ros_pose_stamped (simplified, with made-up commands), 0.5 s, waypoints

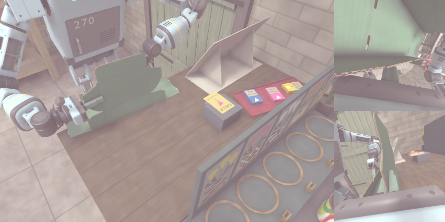R 443 -178 145, 1 100 0, 100 -1 -1, 3. L 321 11 40, 0 -71 -70, -1 -70 71, 0. Base. Camera 1097 -353 736, -54 42 -73, 61 79 0
right_pose: {position: {x: 0.4428, y: -0.1781, z: 0.1453}, orientation: {x: -0.504, y: -0.495, z: -0.500, w: 0.502}}
right_gripper: {position: 0.0026}
left_pose: {position: {x: 0.3212, y: 0.0111, z: 0.0398}, orientation: {x: 0.923, y: -0.004, z: 0.000, w: 0.385}}
left_gripper: {position: 0.0000}
base: {forward: 0.0000, left: 0.0000, turn_left: 0.000}

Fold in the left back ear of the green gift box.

right_pose: {position: {x: 0.4406, y: -0.1780, z: 0.1399}, orientation: {x: -0.506, y: -0.493, z: -0.491, w: 0.510}}
right_gripper: {position: 0.0000}
left_pose: {position: {x: 0.3589, y: 0.1085, z: 0.0498}, orientation: {x: 0.917, y: 0.024, z: 0.055, w: 0.394}}
base: {forward: -0.0001, left: -0.0001, turn_left: 0.000}
